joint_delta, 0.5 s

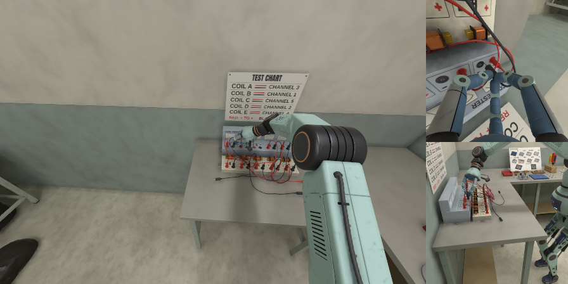R joints 3 45 68 54 50 -95, 699 122 149, 35 60 -72, 36 62 69, 4, tips 0 -17 147, 6 -1 142, -7 -1 142. Torso joints 282. Base. Camera 56 215 691, 75 5 -66, 6 -100 0

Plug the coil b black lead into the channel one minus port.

R500549428493513517502t500502499i485497490m516497490 B500500500
